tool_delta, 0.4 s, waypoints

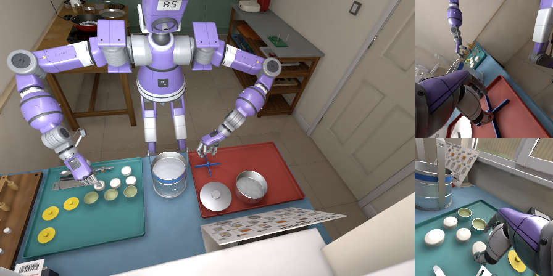R -380 810 481, 27 96 9, 54 -7 -84, 33, tips 15 14 124, 15 80 125, 6 43 75, -10 40 66. L 82 811 651, -2 96 -27, 97 8 23, 41, tips 15 -18 125, 24 -75 126, 6 -74 126, -10 -40 66. Base. Camera 879, 7 73 68, 99 -10 0

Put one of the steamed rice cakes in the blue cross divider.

R500500500500500500499i500500500m500500500r500500499 L503501509500500500481t500491500i500510500m500509500r500500500 B500500500
